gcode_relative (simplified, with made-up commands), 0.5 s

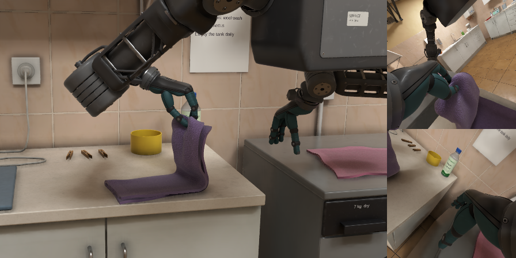R 347 -190 97, 1 0 -100, 100 -9 1, 95, tips 15 -8 124, 21 102 125, 4 102 125, -12 103 121. L 421 77 167, -25 -26 -93, 63 68 -36, 0, tips 27 -47 121, 20 -64 126, 4 -44 124, -13 -48 121. Base. Camera -762 771 463, 83 -50 -22, -51 -86 3

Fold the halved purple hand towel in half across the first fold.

T1 G91 G1 X0.0 Y0.0 Z0.0 A0.0 B0.0 C0.0 S95.6
T2 G91 G1 X5.7 Y73.2 Z-43.3 A-2.9 B2.5 C2.8 S0.0
